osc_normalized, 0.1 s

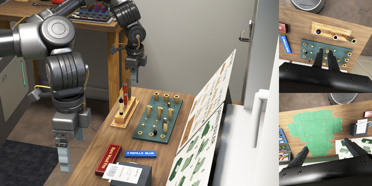R 457 -425 384, 0 0 -100, 0 100 0, 110. L 489 309 176, 0 0 -100, 14 99 0, 16. Base. Camera 726 -1231 1022, -12 86 -50, 99 14 1

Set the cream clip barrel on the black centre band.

[0.000, 0.000, 0.000, 0.000, 0.000, 0.000, -1.00, 0.118, -0.072, -0.003, 0.001, 0.001, -0.005, 0.63, 0.000, 0.000, 0.000]
